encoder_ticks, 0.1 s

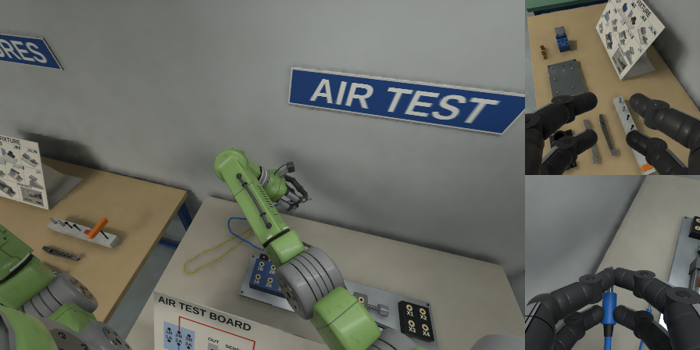R joints -33 15 54 36 54 164 -70, 546 -96 293, 12 -74 -66, -99 -16 0, 0, tips 18 -3 146, 18 7 146, -18 7 145, -18 -15 146. L joints 56 20 38 93 136 127 -135, 416 685 471, 44 62 -65, 82 -57 0, 26, tips 18 21 146, 18 -21 147, -18 -21 147, -18 21 147. Torso joints 833. Base. Camera 113 5 859, 68 2 -73, 3 -100 0
1667,2224,2666,2455,2665,3916,1246,0,18,-3,146,18,7,146,-18,7,145,-18,-15,146,2683,2279,2483,3106,3590,3495,508,26,18,21,146,18,-21,147,-18,-21,147,-18,21,147,833,0,0,2048

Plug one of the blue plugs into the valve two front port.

1668,2224,2665,2456,2667,3914,1246,0,18,21,130,18,-27,122,-18,-26,122,-18,23,123,2681,2279,2484,3106,3588,3495,508,26,18,21,146,18,-21,147,-18,-21,147,-18,21,147,833,0,-1,2046
